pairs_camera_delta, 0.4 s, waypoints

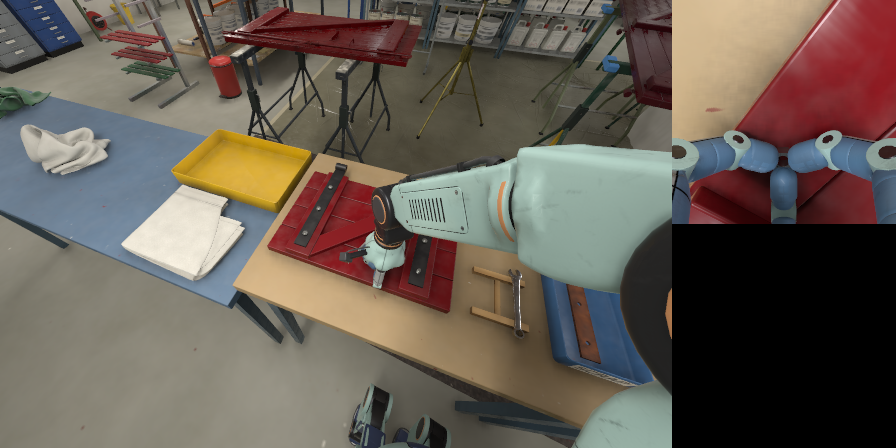R 105 117 603, 0 59 81, 23 -78 58, 8, tips 0 -13 132, 11 6 132, -9 5 132. Base. Camera 582, 0 -58 -81

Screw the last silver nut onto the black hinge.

position x=+0 y=-10 z=-14 grip=-8 thumb thumb_x=+0 thumb_y=+7 thumb_z=-5 index index_x=-10 index_y=-5 index_z=-8 middle middle_x=+9 middle_y=-5 middle_z=-7 | base forward=+0 left=+0 turn_left=+0.0
